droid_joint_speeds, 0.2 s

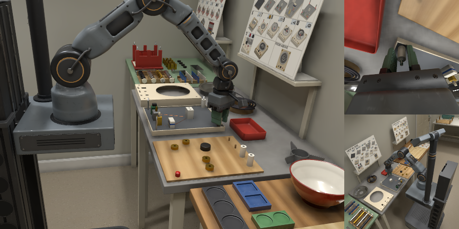R joints -1 43 93 0 43 56, 559 11 47, 0 0 -100, -82 -57 0, 27. Torso joints 547. Base. Camera 178 -964 501, 19 90 -40, 98 -19 5

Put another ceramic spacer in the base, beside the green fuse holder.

[0.00, -0.18, 0.02, 0.00, 0.16, 0.00, 0.71, 0.001, 0.000, 0.000, 0.00]
